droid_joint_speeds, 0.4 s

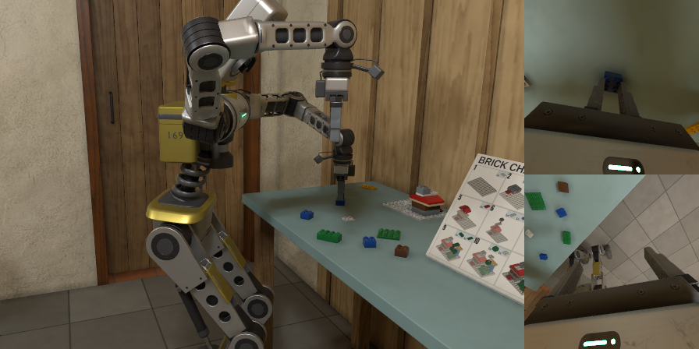R joints -13 129 31 103 -51 92 -151, 369 -321 344, 0 0 -100, 0 -100 0, 110. L joints 90 59 -110 106 -96 71 43, 415 277 32, 0 0 -100, 11 99 0, 25. Torso joints 349. Base. Camera 344 -1398 497, -12 97 -23, 99 13 1

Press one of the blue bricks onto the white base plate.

[0.00, 0.00, 0.00, 0.00, 0.00, 0.00, 0.00, 0.00, 0.07, -0.05, 0.07, -0.10, 0.11, 0.11, -0.24, 1.00, 0.000, 0.000, 0.000, 0.000]
